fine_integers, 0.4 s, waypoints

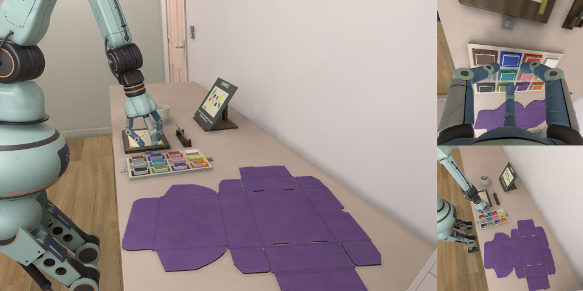R 328 -135 68, 21 -1 -98, 92 -34 20, 43, tips 0 -29 146, 25 14 146, -26 15 146. Base. Camera 237 -1127 418, 28 89 -35, 96 -30 0
32835,-13534,6775,24575,17216,2460,4272,0,-2939,14646,2505,1449,14630,-2580,1483,14649,0,0,0

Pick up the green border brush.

35122,-10762,7159,20290,22193,1761,4266,0,-2955,14626,2531,1476,14640,-2585,1448,14643,0,-23,0
